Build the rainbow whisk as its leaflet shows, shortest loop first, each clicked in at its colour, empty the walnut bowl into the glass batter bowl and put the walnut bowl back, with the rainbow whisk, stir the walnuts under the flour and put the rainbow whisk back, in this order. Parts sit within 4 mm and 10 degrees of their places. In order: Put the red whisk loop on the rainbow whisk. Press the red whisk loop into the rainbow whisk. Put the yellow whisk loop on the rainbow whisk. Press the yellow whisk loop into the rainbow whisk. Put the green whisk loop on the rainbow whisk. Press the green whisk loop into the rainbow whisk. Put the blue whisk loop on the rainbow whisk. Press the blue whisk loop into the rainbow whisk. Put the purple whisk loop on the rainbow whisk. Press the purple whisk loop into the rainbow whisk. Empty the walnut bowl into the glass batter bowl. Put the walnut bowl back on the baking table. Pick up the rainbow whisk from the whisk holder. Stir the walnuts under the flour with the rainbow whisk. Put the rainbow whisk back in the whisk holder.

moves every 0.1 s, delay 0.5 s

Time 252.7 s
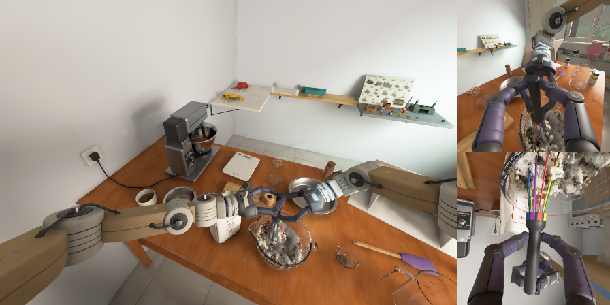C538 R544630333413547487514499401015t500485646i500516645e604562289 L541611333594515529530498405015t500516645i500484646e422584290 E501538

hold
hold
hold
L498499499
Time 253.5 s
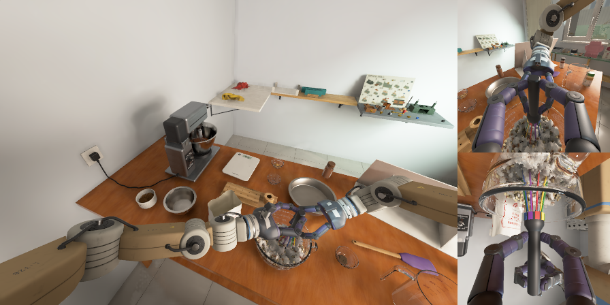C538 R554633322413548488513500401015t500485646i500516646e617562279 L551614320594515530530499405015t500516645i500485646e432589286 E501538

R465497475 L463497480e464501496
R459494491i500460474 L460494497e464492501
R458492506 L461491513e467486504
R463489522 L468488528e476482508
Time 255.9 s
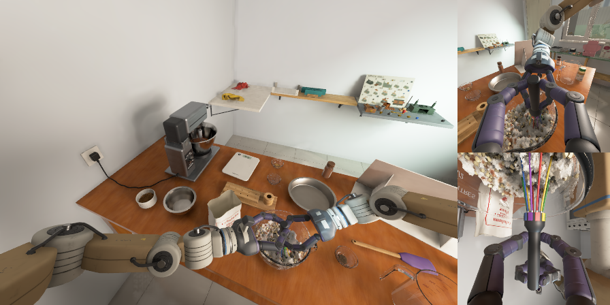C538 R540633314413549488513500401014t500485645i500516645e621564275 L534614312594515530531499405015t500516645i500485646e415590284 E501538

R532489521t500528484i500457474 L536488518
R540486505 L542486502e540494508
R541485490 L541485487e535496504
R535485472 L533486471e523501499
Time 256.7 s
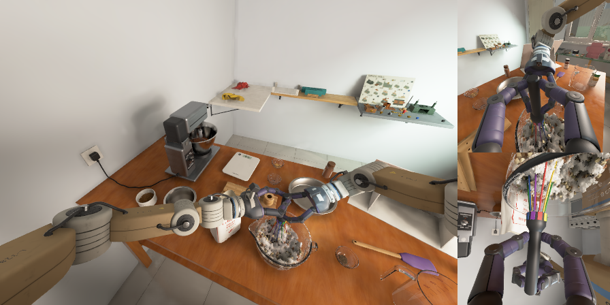C538 R548629332413548487514499401015t500486645i500517646e606561288 L545610332594515529530498405015t500515645i500484646e426583291 E501538

R457504476 L456504480e460504492
R454508496 L455508500e462498494
R457510513 L460510516
R467511527 L471511530
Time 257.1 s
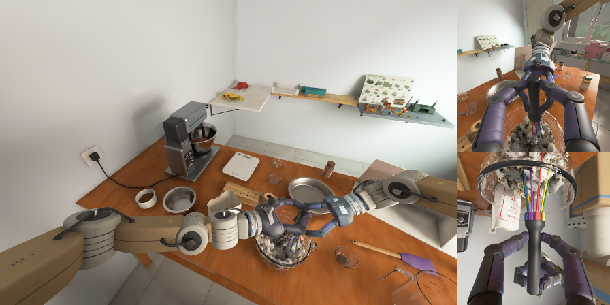C538 R554625318413548489513500401015t500486645i500517646e621557276 L550606316594516530530499405015t500515645i500484646e429585290 E501538

R481510535 L485510537
R499507533501500502500 L504506534501500499500
R514502526501500504500 L518502525501500498500
R521496507501501507500 L522495505501500496500e523503504
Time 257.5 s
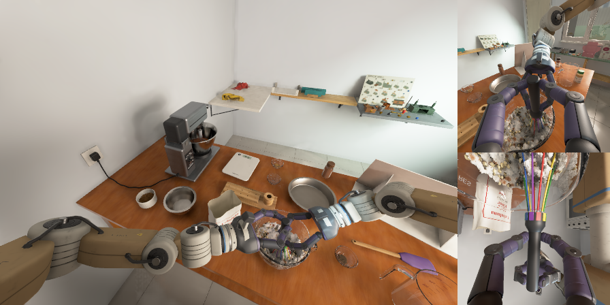C538 R539628313413548488513500401015t500486645i500517646e623561274 L534609311594515530531499405015t500515645i500484646e414587287 E501538

R519490491501501509500 L516490488501500494500e513506499
R507485482500501512500 L501486479502500492500t500472484i500543471
R495482482499500515500 L486483481502500491500
R487481488498500517500 L477482488502500489500
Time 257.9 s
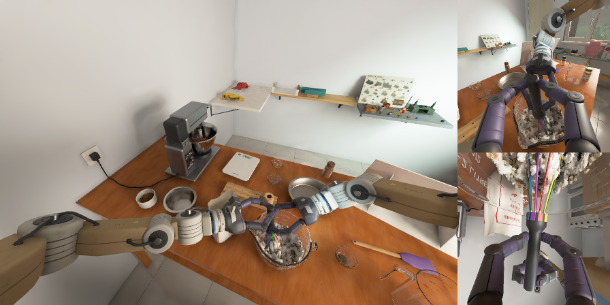C538 R536632325413547487514498401015t500486645i500517646e611565284 L530613325594514530531498405015t500515645i500484646e412585287 E501538

R486482494498500517500 L477483494502500489500
R491488496498500512500 L484489497501500492500
R497493497 L493494498
hold
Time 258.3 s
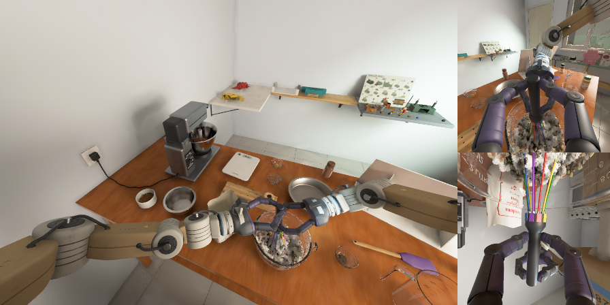C538 R540628322407533487513500401015t500486645i500517646e612566281 L534609321595505530530497405015t500515645i500484646e416587287 E501538

hold
hold
hold
hold
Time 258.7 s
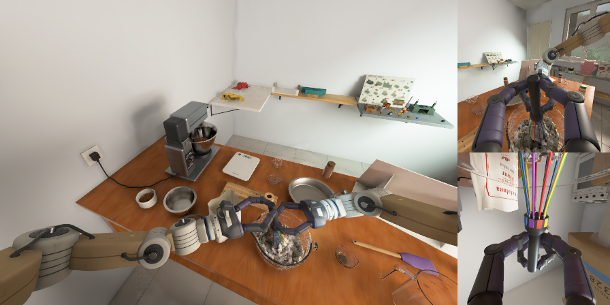C538 R536622321402515486514499401015t500486645i500517646e613572279 L528603319595494530530495405015t500515645i500484646e410590282 E501538

hold
hold
hold
hold
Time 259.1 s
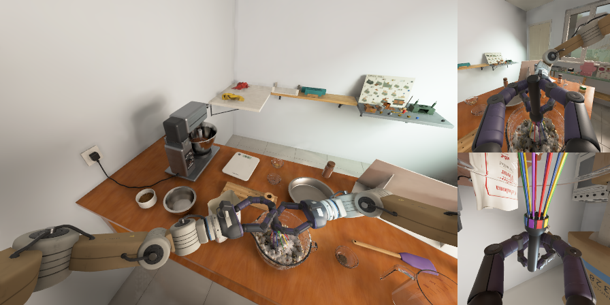C538 R536622321402515486514499401015t500486645i500517646e612572279 L528603319595493530530495405015t500515645i500484646e409590282 E501538

hold
hold
hold
hold
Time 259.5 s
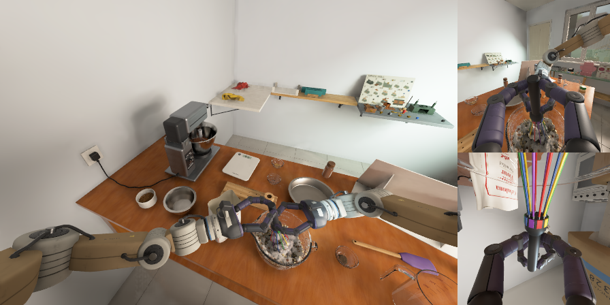C538 R536622320402515486514499401015t500486645i500517646e613572279 L528603319595493530530495405015t500515645i500484646e409590282 E501538

hold
hold
hold
hold
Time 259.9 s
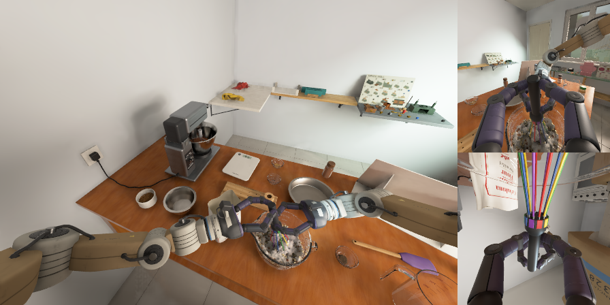C538 R536622320402515486514499401015t500486645i500517646e613572279 L528603319595493530530495405015t500515645i500484646e409590282 E501538

hold
hold
hold
hold
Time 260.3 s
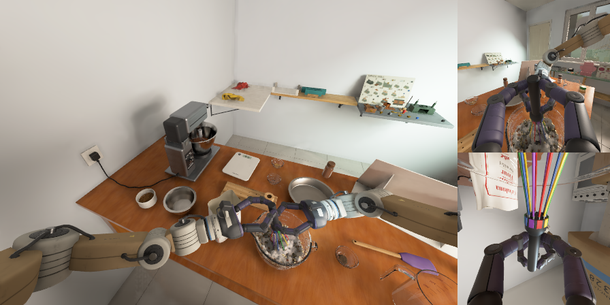C538 R536622320402515486514499401015t500486645i500517646e613572279 L528603319595493530530495405015t500515645i500484646e409590282 E501538

hold
hold
hold
hold
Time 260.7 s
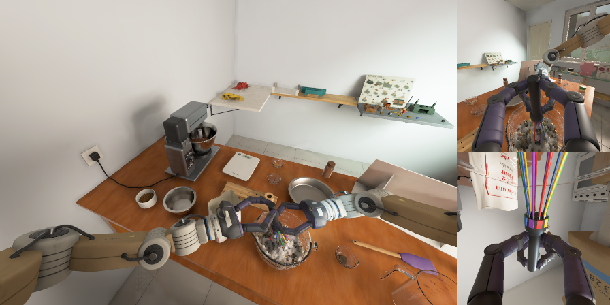C538 R536622320402515486514499401015t500486645i500517646e613572279 L528603319595493530530495405015t500515645i500484646e409590282 E501538

hold
hold
R499497498500500502500 L497497499501500499500
R494492498500500508500 L490493498501500495500
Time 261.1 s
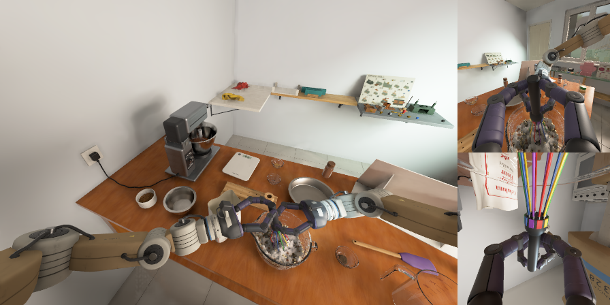C538 R536622320402515486514499401015t500486645i500517646e613572279 L528603319595493530530495405015t500515645i500484646e409590282 E501538

R489486497499500514500 L482488497501500491500
R486483497498500517500 L478486496502500489500
R486484496498500517500 L479486496502500489500
R489487497498500515500 L483489497502500491500
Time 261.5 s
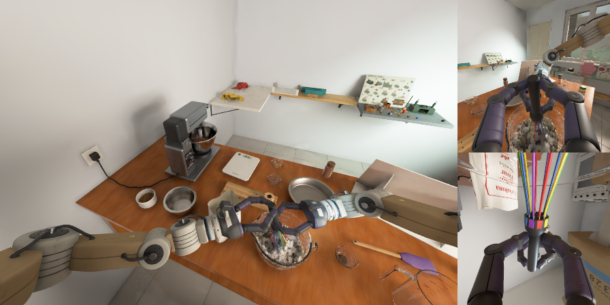C538 R536622320402515486514499401015t500486645i500517646e613572279 L528603319595493530530495405015t500515645i500484646e409590282 E501538

R491489497498500513500 L486491497501500492500e497502495
R494491498499500510500 L489493498501500494500
R496494498499501507500 L493495498501500496500
hold
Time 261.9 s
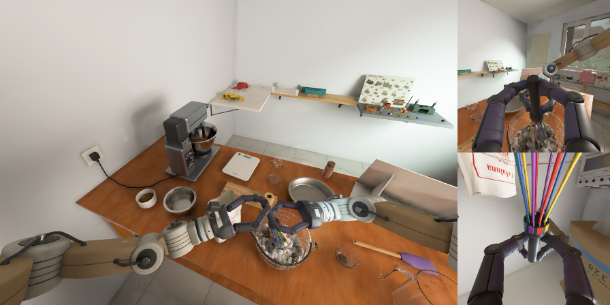C538 R532616320401497486514500401015t500486645i500517646e610577278 L521599318594482530529493405015t500515645i500484646e406592279 E501538

L498498498
L499498498500500499500
hold
hold
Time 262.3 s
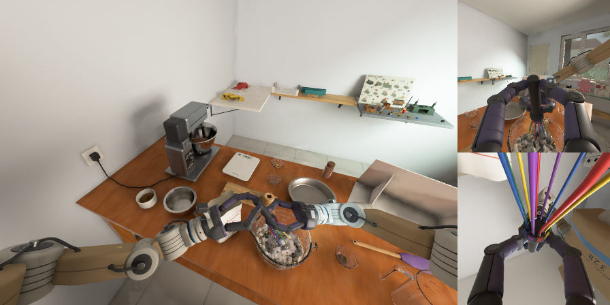C538 R529613320403481486514500401015t500486645i500517646e605583277 L516596318592472529528492404015t500515645i500484646e404593277 E501538

hold
R500498498i500457472
hold
hold
